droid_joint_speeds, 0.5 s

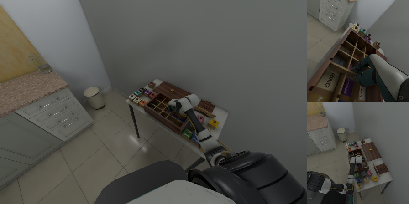R joints 6 28 102 38 -70 -17, 474 -336 61, 2 -2 -100, 93 37 1, 0, tips 15 38 124, 28 51 124, 6 54 125, -10 40 62, -19 36 58. Torso joints 447. Base. Camera 65 -32 699, 63 -23 -74, -35 -94 0

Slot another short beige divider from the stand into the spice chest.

[0.00, -0.03, -0.07, -0.01, 0.05, -0.05, 1.00, 0.000, 0.000, 0.000, 0.000, 0.000, 0.000, 0.000, 0.000, 0.000, 0.000, 0.000, 0.000, 0.000, 0.000, 0.000, 0.000, 0.000, 0.000, 0.000]
